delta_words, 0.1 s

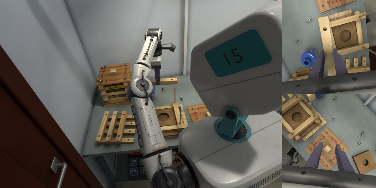R 292 576 690, -25 92 29, 74 0 67, 40. L 13 588 770, 0 100 0, -7 0 -100, 25. Base. Camera 846, -9 66 75, 99 14 0

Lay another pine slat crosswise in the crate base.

R right 0 L right 11 down 1 away 6 ccw 6 close 25 B500500500
